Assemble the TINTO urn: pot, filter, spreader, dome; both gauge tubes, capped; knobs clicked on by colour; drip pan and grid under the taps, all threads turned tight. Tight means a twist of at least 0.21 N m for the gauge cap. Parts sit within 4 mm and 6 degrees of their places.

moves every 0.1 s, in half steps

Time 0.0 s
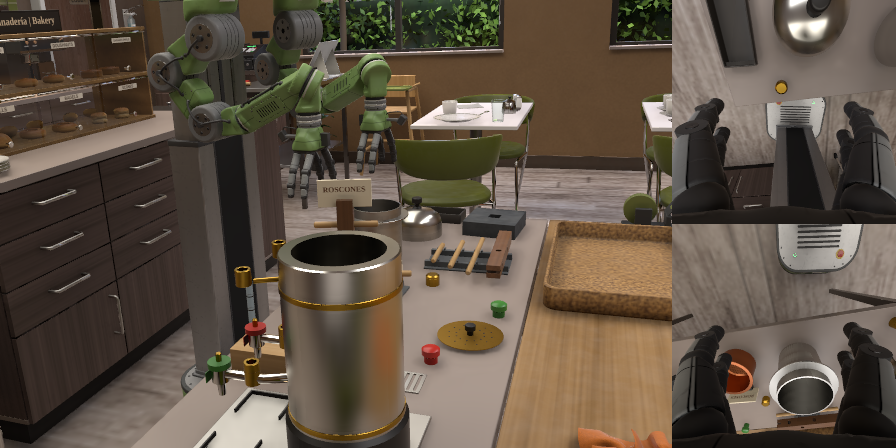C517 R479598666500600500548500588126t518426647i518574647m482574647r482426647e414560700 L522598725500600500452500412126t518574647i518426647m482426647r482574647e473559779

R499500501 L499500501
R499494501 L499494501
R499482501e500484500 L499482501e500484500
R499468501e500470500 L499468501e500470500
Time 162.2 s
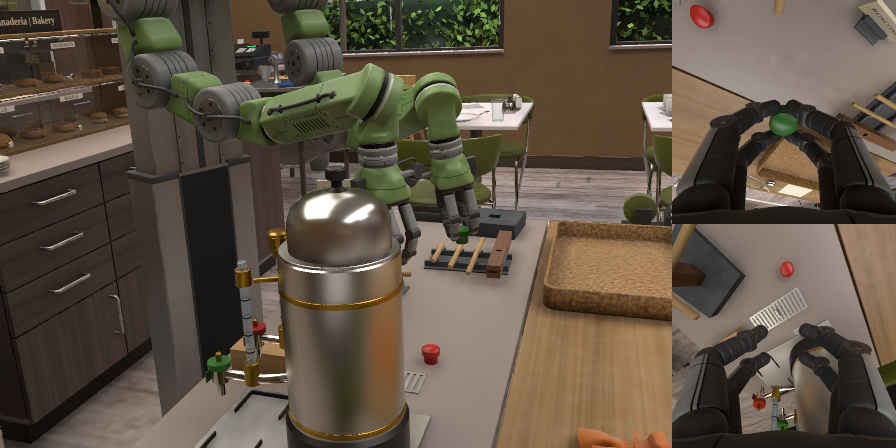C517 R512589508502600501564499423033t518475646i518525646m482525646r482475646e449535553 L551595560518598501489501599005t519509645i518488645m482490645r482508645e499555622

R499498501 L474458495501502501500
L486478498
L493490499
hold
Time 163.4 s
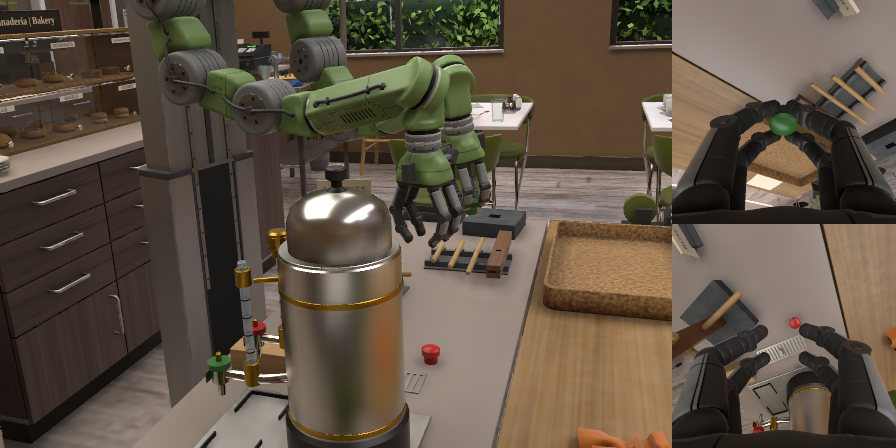C517 R536589538503600501574499433033t518475646i518525646m482525646r482475646e464535571 L564592595517598505475500597005t519509645i518488645m482490645r482508645e504554644

Li501522489m501519491r501480490 B477550568
B475554574
B473557578
B472559581
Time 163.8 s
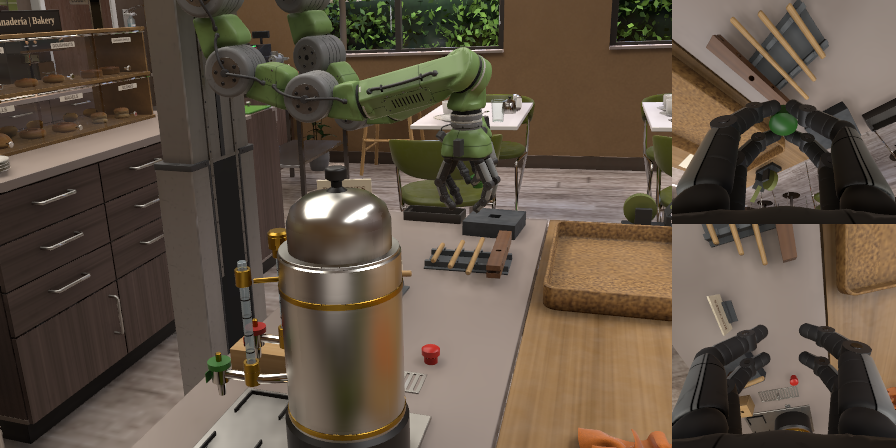C517 R559589581502600502586499448033t518475646i518525646m482525646r482475646e483535603 L576592642516598508457500590005t519509645i518488645m482490645r482508645e508554683

B471560582
B472559582
B472558580
Li501522489m501519491r501480490 B474556577
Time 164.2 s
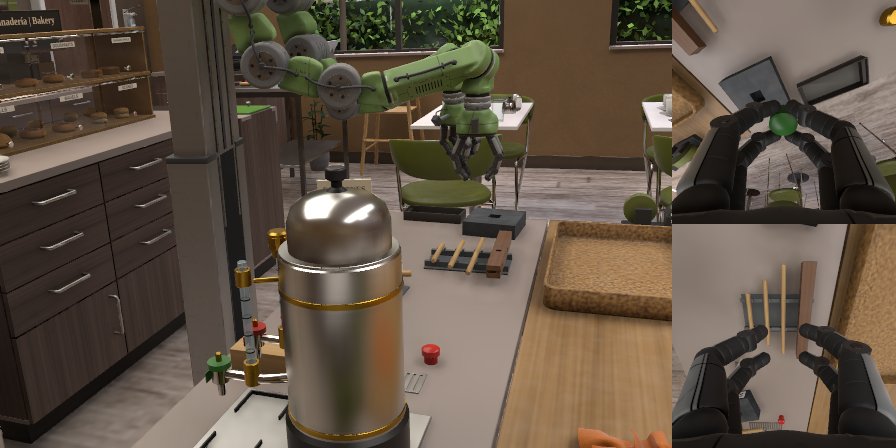C517 R575589640502600502595499470033t518475646i518525646m482525646r482475646e497535643 L578592704513599511437500577005t519509645i518488645m482490645r482508645e502554727

Li501522489m501519491r501480490 B475552571
Li501522489m501519491r501480490 B478547564
Li501522489m501519491r501480490 B481542557
Li501522489m501519491r501480490 B485535549
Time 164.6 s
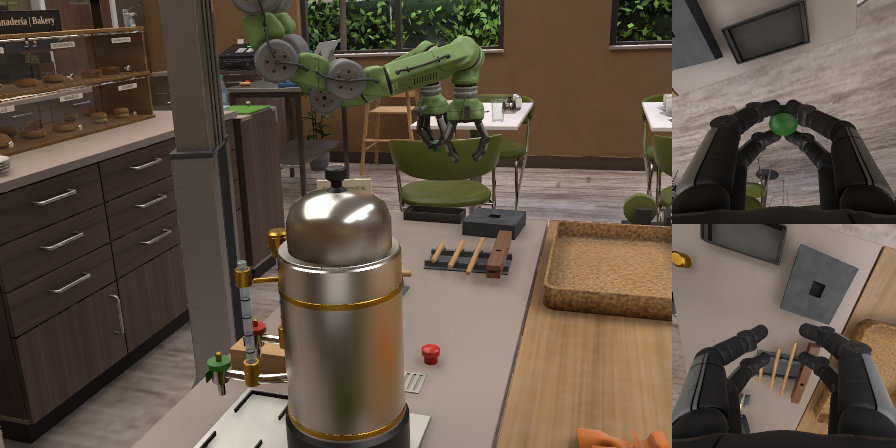C517 R578588695501600502600499491033t518475646i518525646m482525646r482475646e501535678 L566591757511599513422500562004t519509645i518488645m482490645r482508645e489554760

Lt498487493i501522488m501519491r501480490 B488528539
Li501522488m502519491r501480490 B491520528
Li502522489m502519491r502480490 B495512516
Li502522489m502519491r502480490
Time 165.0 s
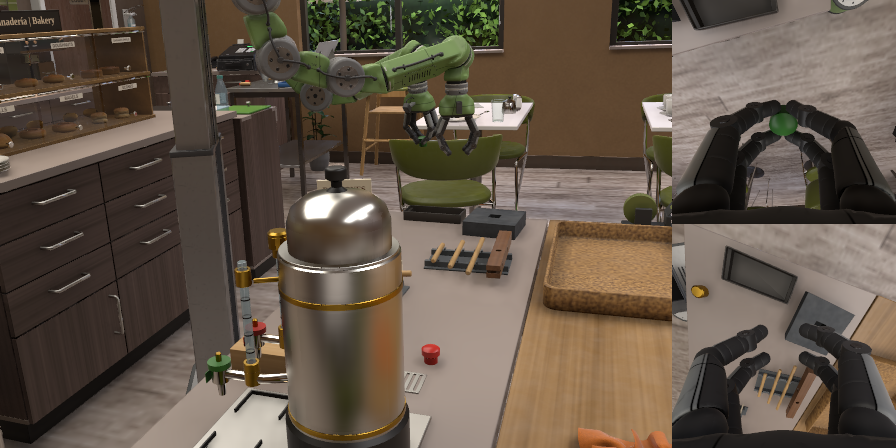C517 R576589713501600502600499498033t518475646i518525646m482525646r482475646e500535693 L560591775510599514418500557004t519509645i518489645m482490645r482508645e482554775

Li502521489m502519491r502480490
Li502522489m502519491r502480490
Li502522489m502519491r502480490
Li502522489m502519491r502480490
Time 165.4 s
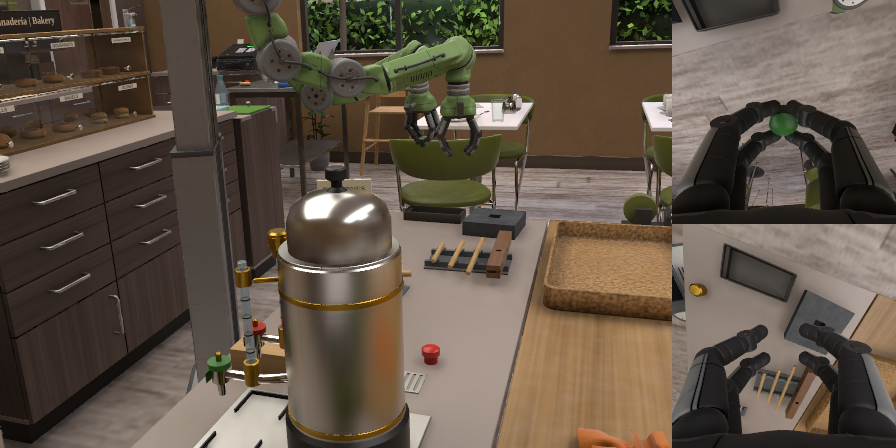C517 R577589711501600503600499498033t518475646i518525646m482525646r482475646e500535693 L561591773510598515418500557004t519509645i518489645m482490645r482508645e482554775

Li502522489m502519491r502480490
Li502522489m502519491r502480490
Li502522489m502519491r502480490
Li502522489m502519491r502480490
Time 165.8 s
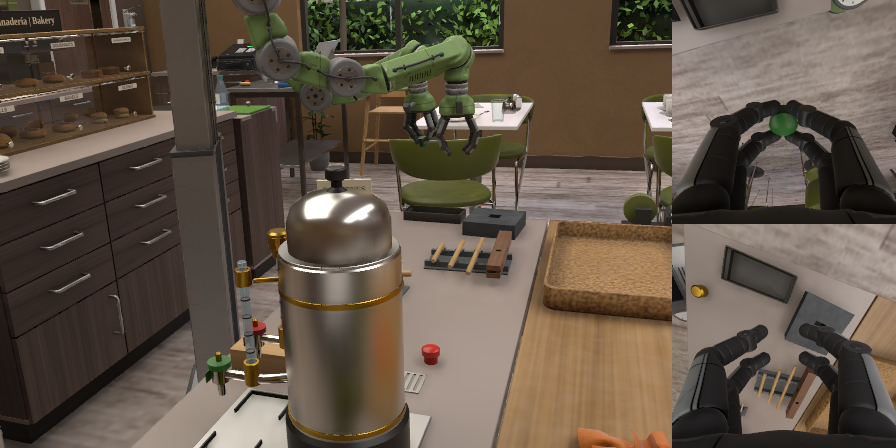C517 R576589712501600502600499498033t518475646i518525646m482525646r482475646e500535693 L560591774510598514418500557004t519509645i518489645m482490645r482508645e481554775

Li502522489m502519491r502480490
Li502522489m502519491r502480490
R490502502500496500500 Li502522489m502519491r502480490
R482510505500490500500 Li502522488m502519491r502480490
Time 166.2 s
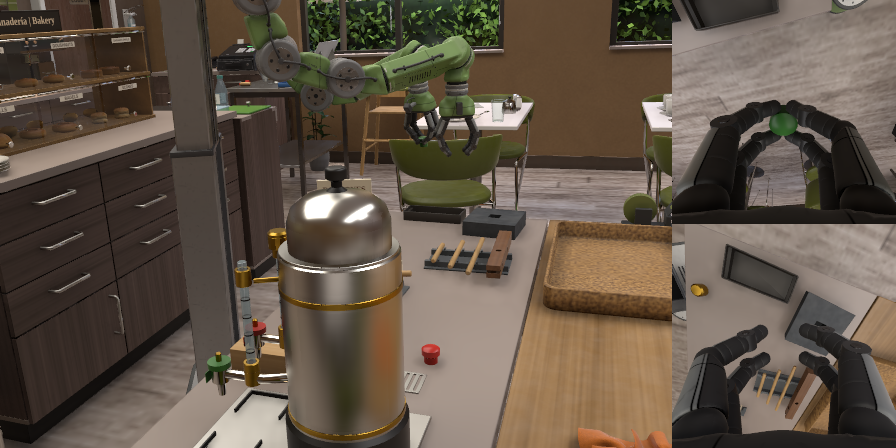C517 R576589712501600502600499499033t518475646i518525646m482525646r482475646e500535693 L561591773510598514418500557004t519509645i518489645m482490645r482508645e481554775

R464524510500478500500 Li502522488m502519491r502480490
R447538514499466499500 Li502522488m502519491r502480490
R430554517499456499500 Li502522489m502519491r502480490
R422562520499448499500 Li502522489m502519491r502480490
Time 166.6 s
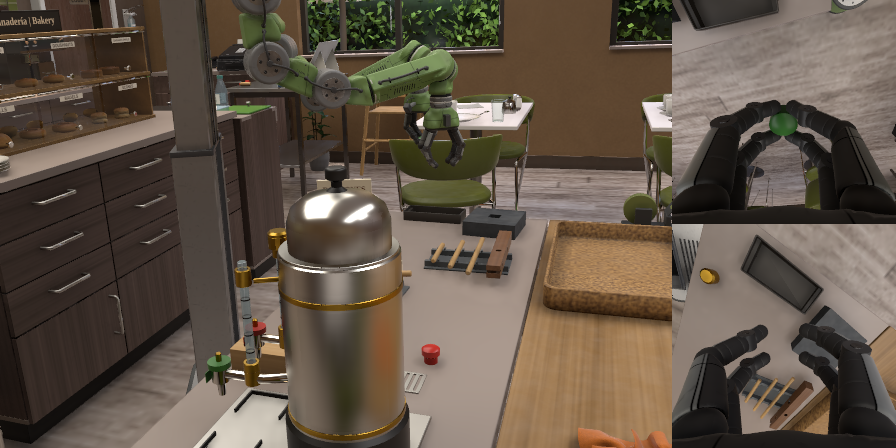C517 R564599715501600502597498526033t518475646i518525646m482525646r482475646e491541693 L560591774510598514418500557004t519509645i518489645m482490645r482508645e481554775

R416566521499444501500 Li502522489m502519491r502480490
R415566522499444501500 Li502522488m502519491r502480490
R415566522499446501500 Li502522488m502519491r502480490
R415566522500446500500 Li502522488m502519491r502480490
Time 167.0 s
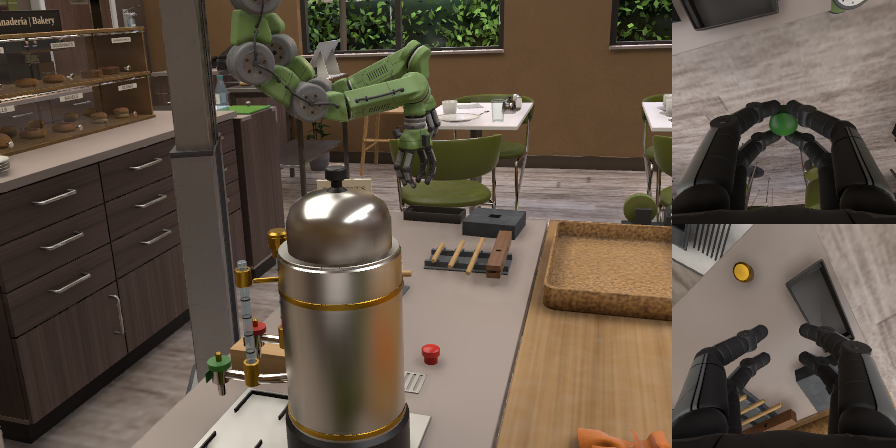C517 R546613720500600501578499562033t518475646i518525646m482525646r482475646e476549692 L560591773510598514418500557004t519509645i518489645m482490645r482508645e482554775

R415566522500444500500 Li502522489m502519491r502480490
R415568522499444499500 Li502522489m502519491r502480490
R422562520497448500500 Li502522488m502519491r502480490
R430554517499454501500 Li502522488m502519491r502480490
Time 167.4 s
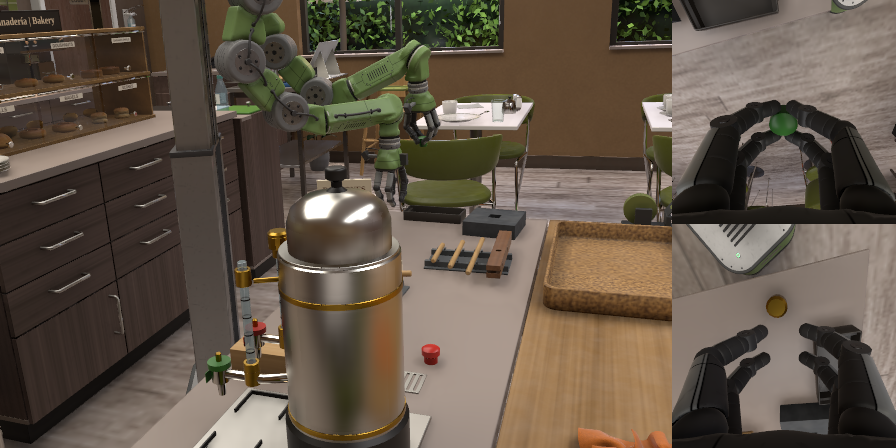C517 R530626725500600499548500588033t518475646i518525646m482525646r482475646e463554689 L560591773510598514418500557004t519509645i518489645m482490645r482508645e482554775

R447540514500466500500 Li502522488m502519491r502480490
R465526509500478500500 Li502522488m502519491r502480490
R480514504501488501500 Li502522488m502519491r502480490
Li502522488m502519491r502480490
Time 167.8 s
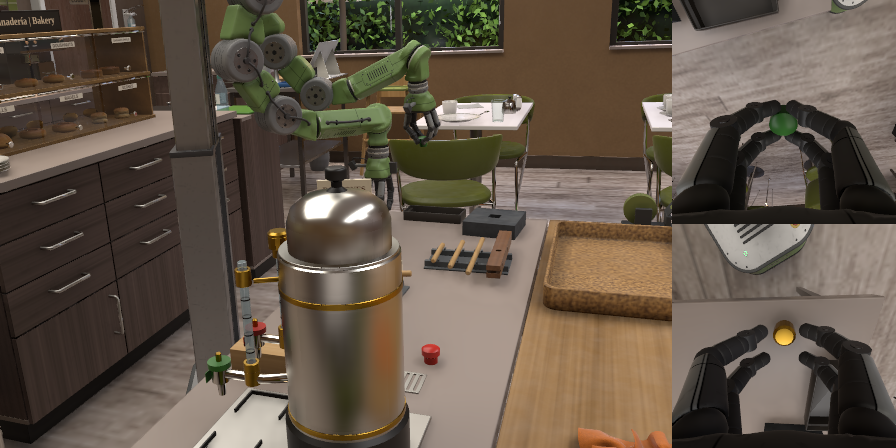C517 R523631726500600500535500594033t518475646i518525646m482525646r482475646e458556687 L560591773510598514418500557004t519509645i518489645m482490645r482508645e482554775

Li502522488m502519491r502480490
Li502522488m502519491r502480490
Li502522488m502519491r502480490
Li502522488m502519491r502480490
Li502522488m502519491r502480490
R499500501 Li502522488m502519491r502480490
Li502522488m502519491r502480490
Li502522488m502519491r502480490
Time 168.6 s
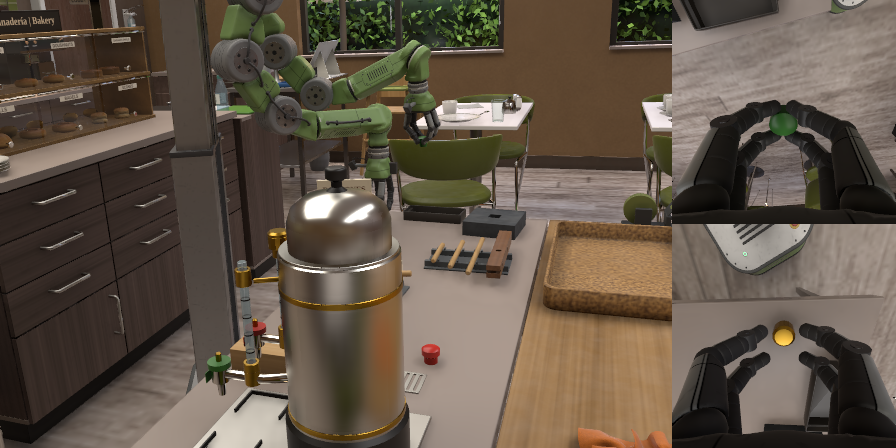C517 R523632726500600500535500594033t518475646i518525646m482525646r482475646e458556687 L560591773510598514418500557004t519509645i518489645m482490645r482508645e482554775

Li502522488m502519491r502480490
Li502522488m502519491r502480490
R499502499 Li502522488m502519491r502480490
R497514500 Li502522488m502519491r502480490
R497524500500500497500 Li502522488m502519491r502480490
R497530500 Li502522488m502519491r502480490
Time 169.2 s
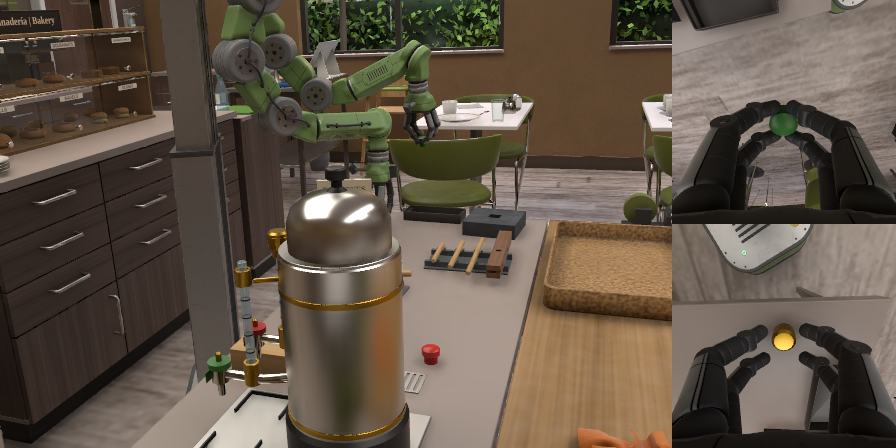C517 R523635726501600500535500594033t518475646i518525646m482525646r482475646e458556687 L560591773510598514418500557004t519509645i518489645m482490645r482508645e482554775

R497526500 Li502522488m502519491r502480490
R497514500500500500500 Li502522488m502519491r502480490
Li502522488m502519491r502480490
Li502522488m502519491r502480490
Li502522488m502519491r502480490
Rt500503500i500496500m500497500r500504500 Lt499488494i502520490m502517493r502483492
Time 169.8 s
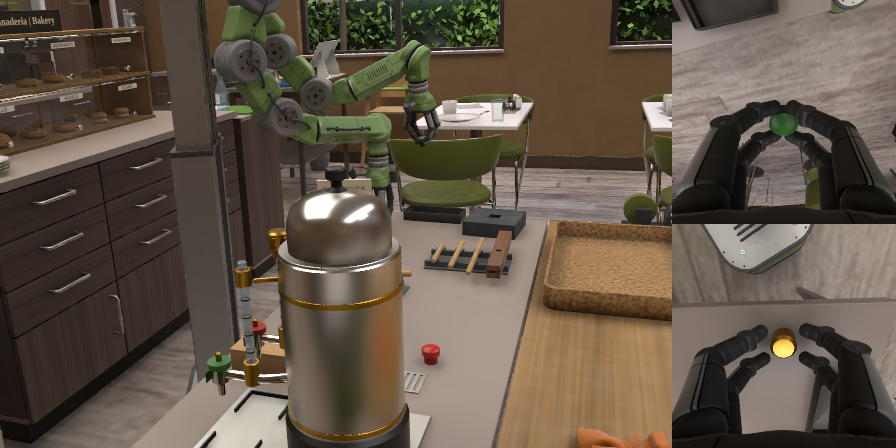C517 R523638727501600500535500594033t518475646i518525646m482525646r482475646e459557687 L560591774510598514418500557004t519509645i518489645m482490645r482508645e482554775

Ri500495500m500496500r500505500 Lt499489495i502518491m502515494r502484493
Rt500504500m500496500 Lt498490495i502517492m502514494r502485494
Rt500503500i500495500m500496500r500505500 Li502517492m502514494r502486494
Rt500503500i500495500m500496500r500505500 Lt499491495i502516492m502513494r502486494
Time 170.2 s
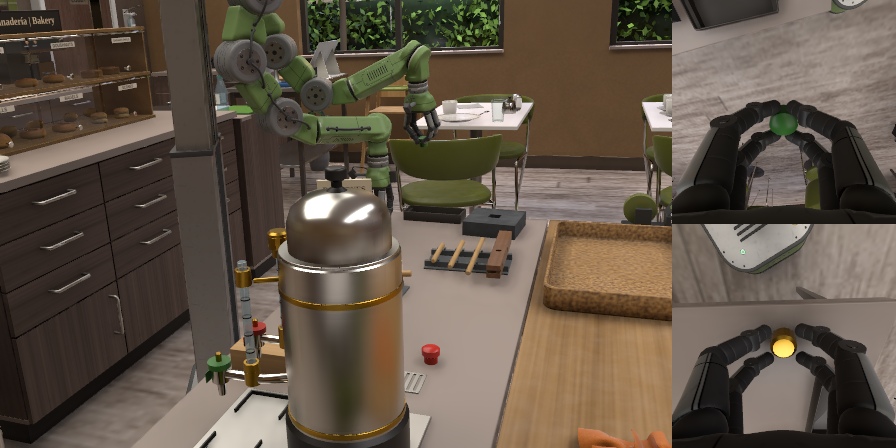C517 R523638727501600500535500594024t518480646i518520646m482521646r482480646e459557687 L560591774510598514418500557005t519510645i518489645m482490646r482509646e482554775

Rt500503500i500495500m500496500r500505500 Lt499491496i502515493m502512495r502486494
Rt500503500i500495500m500496500r500505500 Li502515493m502512495r502487494
Rt500503500i500495500m500496500r500505500 Li502515493m502512495r502487494
Rt500503501i500495500m500496500r500505500 Li502514493m502512495r502487494
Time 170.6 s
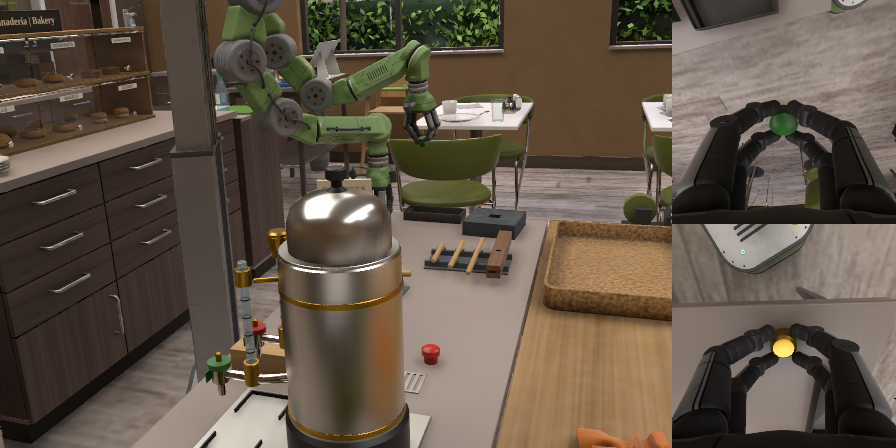C517 R523638727501600500535500594014t518483646i518514647m482516646r482486647e459557687 L560591774510598514418500557005t519510645i518489645m482490646r482509646e482554775

Rt500503501i500495500m500496500r500505500 Li502514493m502511495r502487494
Rt500504500i500501500m500496500r500499500 Li502514493m502511495r502487494
Rt500505500i500501500m500496501r500499500 Li502514493m502511495r502487494
Rt500501499m500495500 Li502514493m502512495r502487494
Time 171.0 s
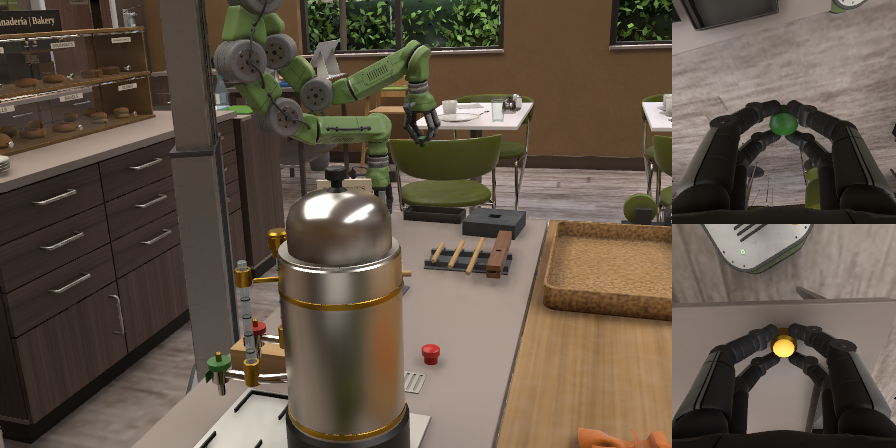C517 R523638727501600500535500594010t518487647i518513647m482513647r482487647e459557687 L560591773510598514418500557005t519510645i518489645m482489646r482509646e482554775

Rt500502499i500494498m500497498r500506498 Li502514493m502512495r502487494
Rt500506497i500487495m500492496r500513495 Li502514493m502512495r502487494
Rt500510496i500485493m500489494r500516493 Li502514493m502512495r502487494
R500496500t500508497i500488495m500491496r500511496 L497496503i502514493m502512495r502487494
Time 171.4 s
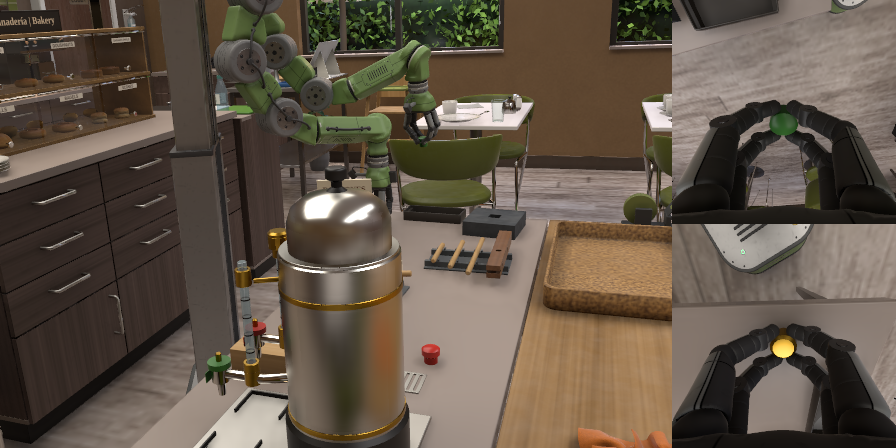C517 R523638726501600500535500594007t518488646i518511646m482510646r482490646e459557687 L560591774510598514418500557005t519510645i518489645m482489646r482509646e482554775

R499482499r500508497 L493494513i502514494m502512495r502487494
R499466501500498500500r500509496 L490488532i502514494m502512495r502487494
R500446506500490500500m500492497 L483480557i502514494m502512495r502487494
R503434511500478500500 L475472580i502514493m502512495r502487494
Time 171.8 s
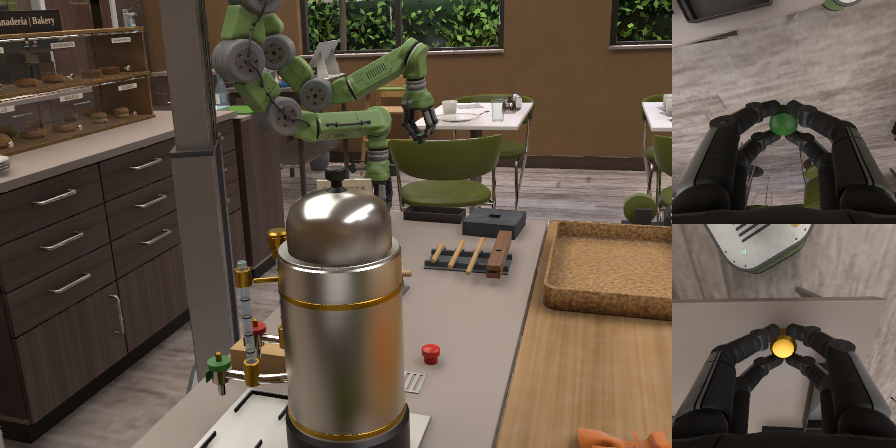C517 R523632727501600500532500595006t519489646i518510646m482509645r482491645e458556687 L559589780510598514418500557005t519510645i518488645m482489646r482509646e480554777

R511432518500462500500t500508497i500487495m500491496r500510496e513476509 L473466595499500501500i502514493m502512495r502487494e492502517
R514438523499450501500t500509496i500486494m500489495r500512495 L472464602i502514493m502512495r502487494
R517440526499442501500t499510496i500484493m500488495r500514494 L473464603499502501500i502514494m502512495r502487494
R517442529500438500500m500488495 L472466605i502514494m502512495r502487494
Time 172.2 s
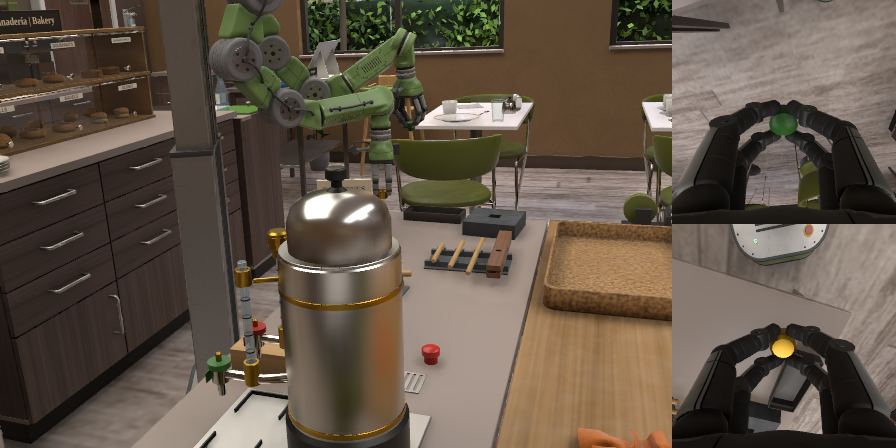C517 R526618731500600500499500600004t519490646i518510646m482508645r482492645e461551689 L553582801510599513418501557005t519510645i518488645m482489646r482509646e478554785

R517442529500438500500t499509496 L470464603i502514494m502512495r502487494
R517442526500438500500 L470464600i502514494m502512495r502487494
R517440526500438500500 L472464602500500503500i502514494m502512495r502487494
R515440528500438500500 L473464600i502514494m502512495r502487494
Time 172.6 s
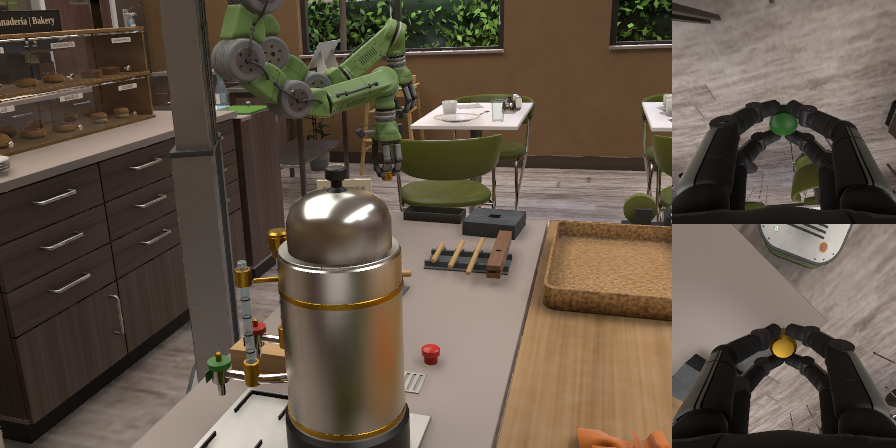C517 R530608736500600500461500592004t519490646i518510646m482508645r482492645e466546693 L549576820509599512418501558005t519510645i518488645m482489646r482509646e478550793

R517442529500438500500 L473466595i502514494m502512495r502487494
R517442526499436501500 L475470580500500500500i502514494m502512495r502487494
R517442526499436499500 L481478556i502514494m502512495r502487494
R517442526500438500500 L489486533i502514494m502512495r502487494
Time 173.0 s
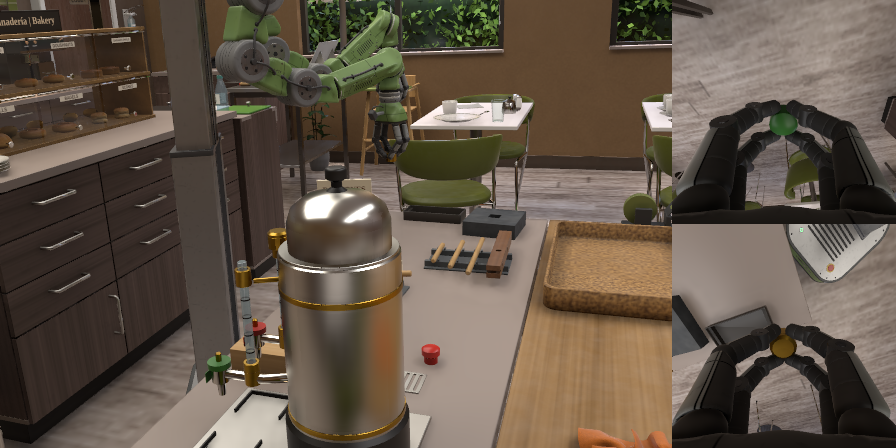C517 R534594743500600500421500561004t519490646i518510646m482508645r482492645e472540698 L543569840508599511418500558005t519510645i518488645m482489646r482509646e479544800

R517442526500438500500 L495492512i502514494m502512495r502487494
R517440526500438500500 Li502514494m502512495r502487494
R515440525500438500500 Li502514494m502512495r502487494
R515440525500438500500 Li502514494m502512495r502487494
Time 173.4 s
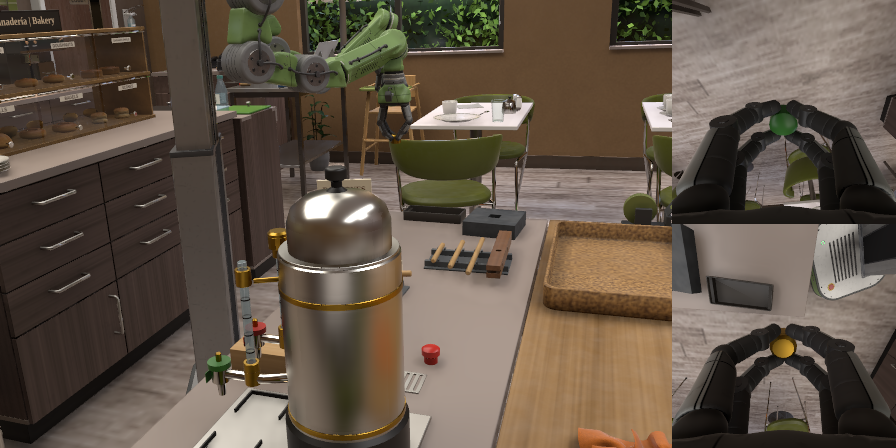C517 R538582749500600500402500520004t519490646i518510646m482508645r482492645e477531703 L543569842508599512418500558005t519510645i518488645m482489646r482509646e479544801

R517442526500438500500 Li502514494m502512495r502487494
R515442528500438500500 Li502514494m502512495r502487494
R517442526500438500500 Li502514494m502512495r502487494
R517440526500436500500 Li502514494m502512495r502487494
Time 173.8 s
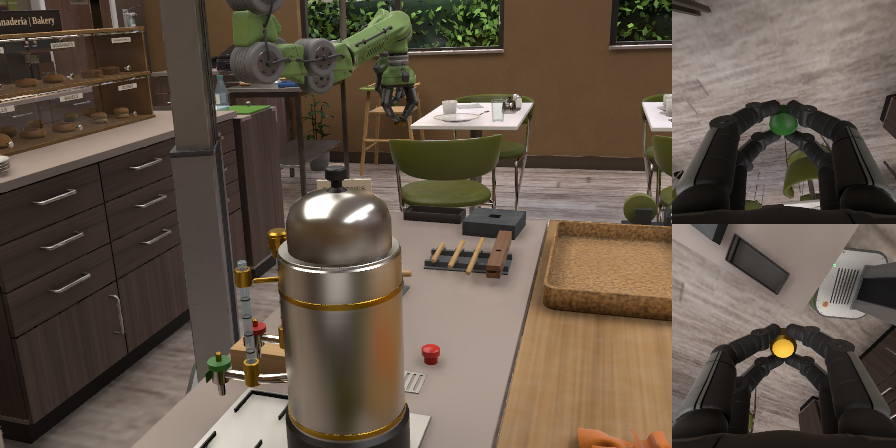C517 R542570755500600500403500475004t519490646i518510646m482508645r482492645e482522708 L543569842508599512418500558005t519510645i518488645m482489646r482509646e479544801

R517440526501436499500 Li502514494m502512495r502487494
R515442525501438499500 Li502514494m502512495r502487494
R515440525500438500500 Li502514494m502512495r502487494
R515442525500440500500e527460527 Li502514494m502512495r502487494
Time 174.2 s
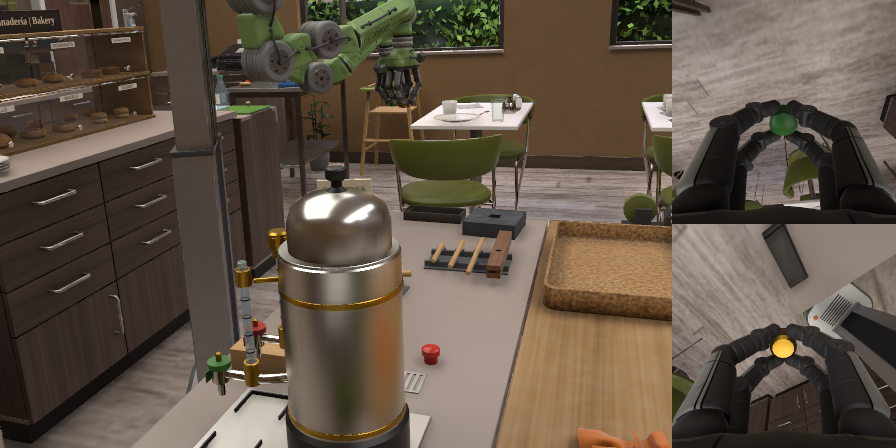C517 R545558761500600500424500435004t519490646i518510646m482508645r482492645e487511713 L543569842508599512418500558005t519510645i518488645m482489646r482509646e479544801

R512448522500446500500e524472524 Li502514494m503512495r502487494
R511460518501456499500e519480520 Li502514494m503512495r502487494
R506470511501470499500e515482514 Li502514494m503512495r502487494
R502482504500482500500e510488509 Li502514494m503512495r502487494
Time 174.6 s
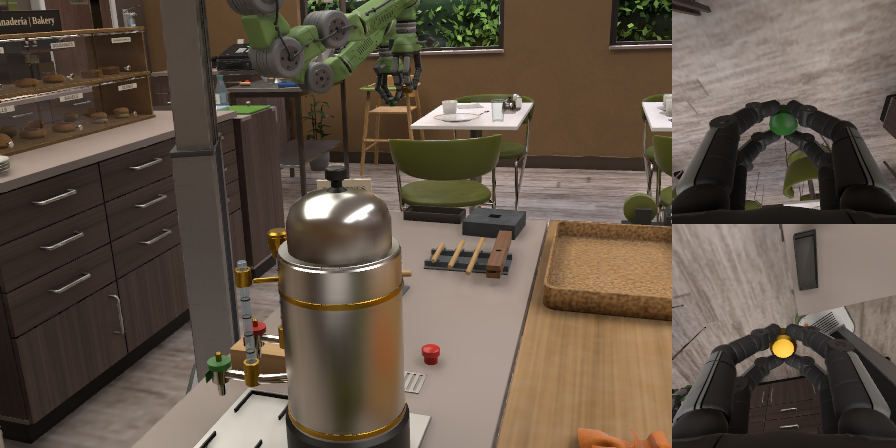C517 R548550766500600500447500415004t519490646i518510646m482508645r482492645e491506717 L543569842508599512418500558005t519510645i518488645m482489646r482509646e479544801

R500490500 Li502514494m503512495r503487494
Li502514494m503512495r503487494
Li502514494m503512495r503487494
Li502514494m503512495r503487494
Li502514494m503512495r503487494
Li502514494m503512495r503487494
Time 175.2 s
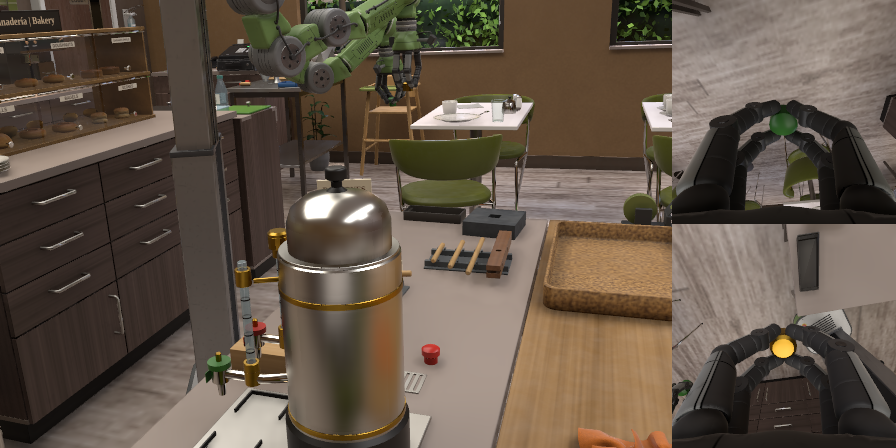C517 R549548766500600500452500412004t519490646i518510646m482508645r482492645e491505717 L543569842508599512418500558005t519510645i518488645m482489646r482509646e479544801

R497498494500498500500 L497496497i502514494m503512495r503487494
L497496494i502514494m503512495r503487494
Li502514494m503512495r503487494
Li503514494m503512495r503487494
